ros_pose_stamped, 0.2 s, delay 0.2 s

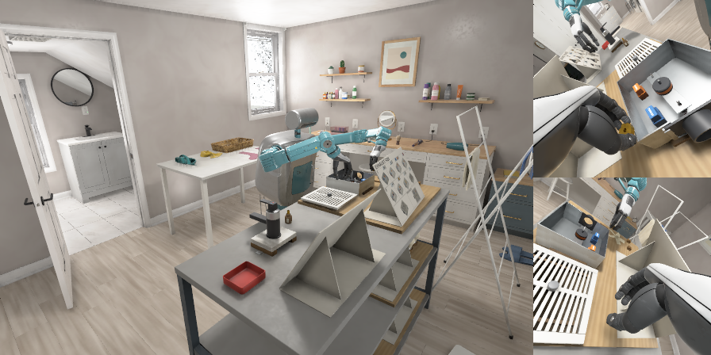R 550 -210 193, 0 0 -100, 40 92 0, 27, tips 15 26 125, 21 68 126, 5 68 126. L 540 192 135, 0 -1 -100, -15 99 -1, 18, tips 15 -29 124, 21 -62 125, 4 -62 125. Base. Camera 1250 -1461 665, -66 68 -32, 73 69 -4
right_pose: {position: {x: 0.5502, y: -0.2100, z: 0.1928}, orientation: {x: -0.206, y: -0.979, z: 0.000, w: 0.001}}
right_gripper: {position: 0.0273}
right_thumb: {thumb_x: 0.0153, thumb_y: 0.0257, thumb_z: 0.1248}
right_index: {index_x: 0.0213, index_y: 0.0678, index_z: 0.1256}
right_middle: {middle_x: 0.0045, middle_y: 0.0683, middle_z: 0.1259}
left_pose: {position: {x: 0.5397, y: 0.1924, z: 0.1354}, orientation: {x: -0.076, y: 0.997, z: -0.003, w: 0.002}}
left_gripper: {position: 0.0177}
left_thumb: {thumb_x: 0.0152, thumb_y: -0.0294, thumb_z: 0.1243}
left_index: {index_x: 0.0215, index_y: -0.0619, index_z: 0.1254}
left_middle: {middle_x: 0.0037, middle_y: -0.0623, middle_z: 0.1253}
base: {forward: 0.0000, left: 0.0000, turn_left: 0.000}

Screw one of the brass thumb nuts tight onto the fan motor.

right_pose: {position: {x: 0.5500, y: -0.2099, z: 0.1926}, orientation: {x: -0.206, y: -0.979, z: 0.000, w: 0.001}}
right_thumb: {thumb_x: 0.0152, thumb_y: 0.0258, thumb_z: 0.1248}
right_index: {index_x: 0.0213, index_y: 0.0670, index_z: 0.1256}
right_middle: {middle_x: 0.0045, middle_y: 0.0686, middle_z: 0.1258}
left_pose: {position: {x: 0.4729, y: 0.1724, z: 0.1331}, orientation: {x: 0.221, y: 0.975, z: -0.004, w: 0.000}}
left_gripper: {position: 0.0021}
left_thumb: {thumb_x: 0.0172, thumb_y: -0.0474, thumb_z: 0.1183}
left_index: {index_x: 0.0205, index_y: -0.0509, index_z: 0.1214}
left_middle: {middle_x: 0.0046, middle_y: -0.0563, middle_z: 0.1223}
